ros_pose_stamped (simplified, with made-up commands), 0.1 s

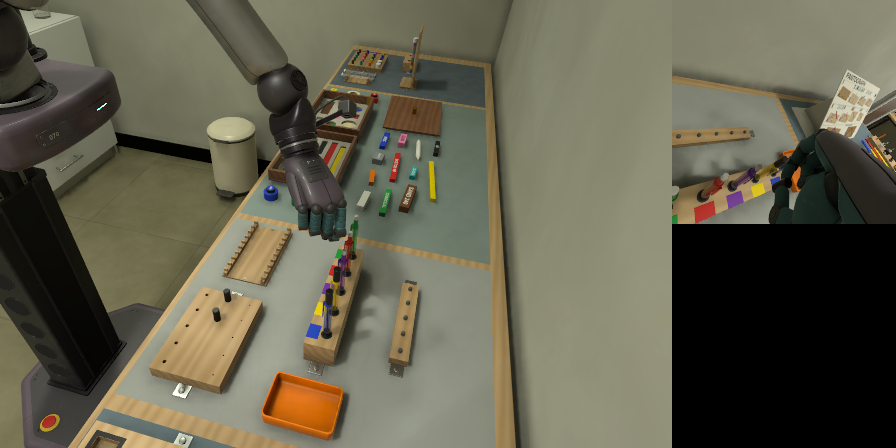R 627 -31 180, 3 -5 -100, 70 -72 6, 1, tips 18 34 106, 18 56 109, 6 44 66, -10 41 59, -21 40 54. Base. Camera 752 -544 649, -16 75 -64, 97 25 5
pose: {position: {x: 0.6272, y: -0.0306, z: 0.1799}, orientation: {x: 0.926, y: 0.375, z: 0.005, w: 0.029}}
gripper: {position: 0.0013}
thumb: {thumb_x: 0.0181, thumb_y: 0.0340, thumb_z: 0.1062}
index: {index_x: 0.0184, index_y: 0.0565, index_z: 0.1086}
middle: {middle_x: 0.0064, middle_y: 0.0440, middle_z: 0.0662}
ring: {ring_x: -0.0102, ring_y: 0.0413, ring_z: 0.0593}
little: {little_x: -0.0213, little_y: 0.0404, little_z: 0.0539}
base: {forward: 0.0000, left: 0.0000, turn_left: 0.000}

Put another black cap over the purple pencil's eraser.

pose: {position: {x: 0.6581, y: -0.0279, z: 0.1709}, orientation: {x: 0.926, y: 0.376, z: 0.007, w: 0.029}}
gripper: {position: 0.0005}
thumb: {thumb_x: 0.0180, thumb_y: 0.0366, thumb_z: 0.1050}
index: {index_x: 0.0191, index_y: 0.0529, index_z: 0.1069}
middle: {middle_x: 0.0063, middle_y: 0.0440, middle_z: 0.0668}
ring: {ring_x: -0.0105, ring_y: 0.0415, ring_z: 0.0590}
little: {little_x: -0.0208, little_y: 0.0403, little_z: 0.0538}
base: {forward: 0.0000, left: -0.0001, turn_left: 0.000}
